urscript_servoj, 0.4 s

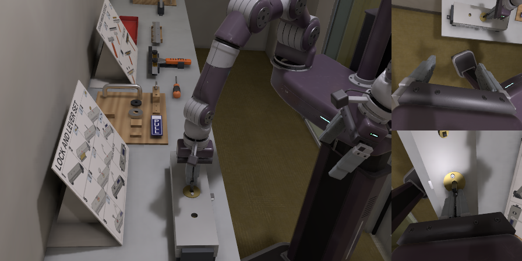R joints -16 45 34 75 0 25 132, 471 -70 103, 1 0 -100, 90 -43 1, 8. L joints 28 1 6 130 30 44 99, 345 255 381, 22 -28 -94, -52 -84 13, 94. Torso joints 876. Base. Camera 971 681 879, -46 -69 -56, -86 50 8
servoj([-0.2828, 0.7928, 0.5914, 1.3116, -0.0059, 0.4305, 2.2993]) # right
rq_move(233) # right
servoj([0.4972, 0.0160, 0.0976, 2.2659, 0.5265, 0.7702, 1.7262]) # left
rq_move(0) # left
set_torso([0.876])
set_base([0.000, 0.000, 0.0000])

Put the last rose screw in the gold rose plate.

servoj([-0.2813, 0.8192, 0.5901, 1.2921, -0.0054, 0.4252, 2.2973]) # right
rq_move(255) # right
servoj([0.4952, 0.0195, 0.0976, 2.2627, 0.5259, 0.7698, 1.7286]) # left
